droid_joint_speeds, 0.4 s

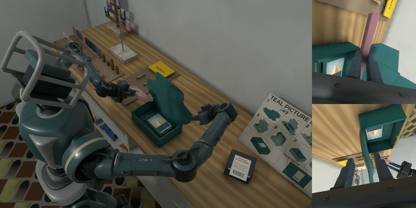R joints 96 48 -97 63 137 -80 -78, 567 -245 1073, 0 69 -73, -100 1 1, 40. L joints 90 41 -104 135 28 -89 12, 457 125 1012, 79 2 -61, 61 2 79, 11. Torso joints 426. Base. Camera -51 -691 1941, 43 53 -73, 77 -64 0

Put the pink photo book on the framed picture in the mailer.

[-0.01, 0.00, 0.00, 0.00, 0.00, 0.00, -0.01, 0.64, -0.20, -0.94, -0.06, -0.44, -0.35, -0.41, 0.25, 0.93, 0.003, 0.000, 0.000, 0.000]
